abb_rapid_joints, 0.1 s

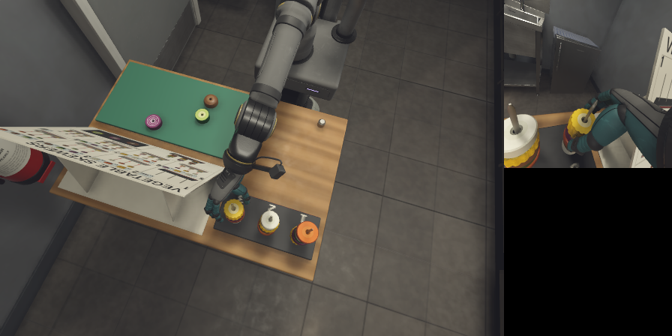R joints -11 35 -13 74 -7 30 56, 676 12 111, 26 30 -92, 76 -65 0, 58, tips 12 4 105, 18 74 106, 3 74 106. Torso joints 448. Base. Camera 771 81 690, -33 -10 -94, -32 95 1
MoveAbsJ [-10.6,35.0,-12.9,74.1,-6.5,30.4,55.8], vmax, fine, tool0;
g_MoveTo 57.8;
Set_thumb [12.0,3.7,104.7];
Set_index [18.5,74.1,105.6];
Set_middle [3.1,74.2,105.6];
Set_torso [447.6];
Set_base [0.0,0.0,0.0];

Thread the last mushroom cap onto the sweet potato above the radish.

MoveAbsJ [-10.7,33.3,-12.9,73.9,-6.5,32.3,55.4], vmax, fine, tool0;
g_MoveTo 58.8;
Set_thumb [11.8,3.5,104.7];
Set_index [17.5,74.4,105.7];
Set_middle [3.2,74.9,105.5];
Set_base [0.0,0.1,0.0];
